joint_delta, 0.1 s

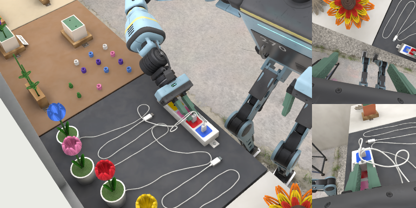R joints 104 65 -93 123 -57 25 -58, 438 -114 833, 14 88 -45, 99 -15 0, 15. L joints 160 44 -94 102 -59 106 -119, 448 218 1101, 0 0 -100, 0 -100 0, 110. Torso joints 321. Base. Camera 945 308 1718, -41 -47 -78, -69 72 -7

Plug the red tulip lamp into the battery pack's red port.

R497495492494490499504485 L500499500498500500499500 B500500500
